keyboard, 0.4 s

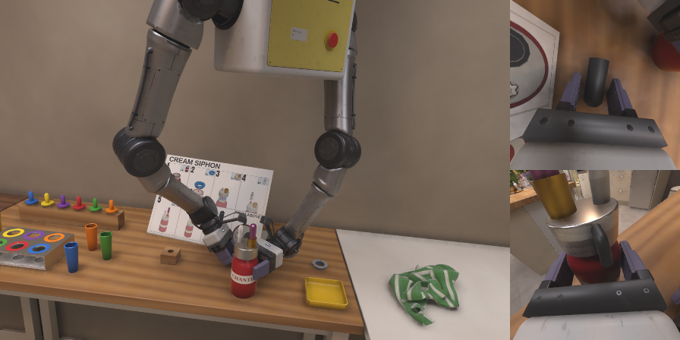R 16 525 806, -70 9 -70, -71 0 71, 73. L -37 583 943, 55 82 -15, -26 0 -97, 44. Base. Camera 606, 2 29 96, 100 -7 0

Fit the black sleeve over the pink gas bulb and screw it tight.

R> x13 L> x25
